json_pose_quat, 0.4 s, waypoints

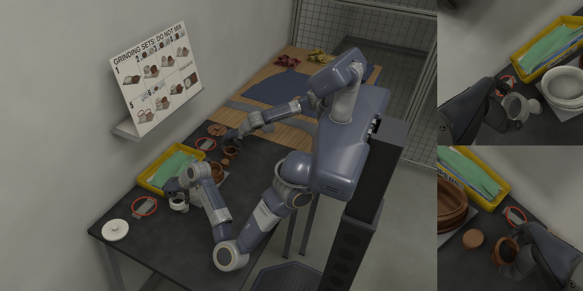R 529 -250 32, 0 0 -100, 100 -1 0, 63, tips 14 9 124, 24 87 125, 6 88 125, -10 43 56, -22 42 51. L 534 191 100, 0 0 -100, -100 0 0, 63, tips 15 -7 125, 24 -84 125, 6 -85 125, -10 -42 56, -22 -42 51. Base. Camera -92 982 1170, 38 -68 -63, -87 -49 1
{"right": {"position": [0.529, -0.250, 0.032], "rotation": [0.003, -0.712, -0.703, 0.001], "gripper": 0.063, "thumb": [0.014, 0.009, 0.124], "index": [0.024, 0.087, 0.125], "middle": [0.006, 0.088, 0.125], "ring": [-0.010, 0.043, 0.056], "little": [-0.022, 0.042, 0.051]}, "left": {"position": [0.534, 0.191, 0.100], "rotation": [0.001, -0.707, 0.708, -0.001], "gripper": 0.063, "thumb": [0.015, -0.007, 0.125], "index": [0.024, -0.084, 0.125], "middle": [0.006, -0.085, 0.125], "ring": [-0.010, -0.042, 0.056], "little": [-0.022, -0.042, 0.051]}, "base": [0.000, 0.000, 0.000]}

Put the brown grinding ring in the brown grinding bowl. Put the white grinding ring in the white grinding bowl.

{"right": {"position": [0.528, -0.250, 0.032], "gripper": 0.049, "thumb": [0.018, 0.045, 0.117], "index": [0.022, 0.067, 0.123], "middle": [0.007, 0.069, 0.122], "little": [-0.021, 0.042, 0.051]}, "left": {"position": [0.536, 0.099, 0.106], "rotation": [0.001, -0.706, 0.708, -0.001], "gripper": 0.048, "thumb": [0.017, -0.042, 0.119], "index": [0.023, -0.066, 0.124], "middle": [0.006, -0.067, 0.121], "little": [-0.022, -0.041, 0.051]}}
